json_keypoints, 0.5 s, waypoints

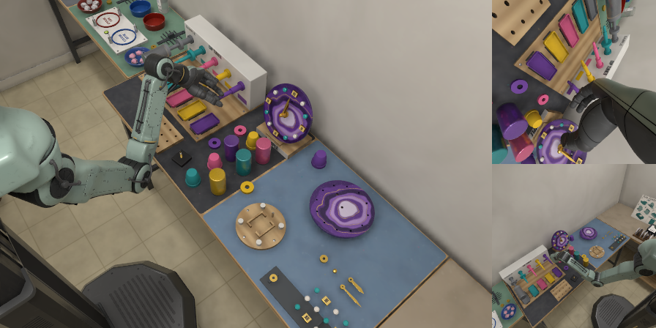R 670 192 211, 50 -66 -56, 51 75 -43, 58, tips 19 18 149, 31 95 150, 8 95 149, -13 48 80. Base. Camera 131 -614 1210, 36 44 -82, 78 -63 1
{"arm": {"points": [610.0, 271.0, 278.2, 650.3, 162.4, 228.1, 690.2, 220.8, 194.7], "thumb": [19.4, 17.6, 148.6], "index": [30.6, 94.7, 149.8], "middle": [8.2, 95.1, 149.5], "ring": [-13.2, 48.2, 79.8]}, "base": [0.0, 0.0, 0.000]}

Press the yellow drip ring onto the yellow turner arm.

{"arm": {"points": [637.0, 134.8, 312.0, 633.0, 40.2, 228.5, 696.3, 83.0, 213.4], "thumb": [19.2, 17.4, 148.6], "index": [30.9, 95.3, 149.8], "middle": [8.0, 95.1, 149.5], "ring": [-13.2, 48.1, 79.0]}, "base": [-0.1, 0.0, 0.000]}
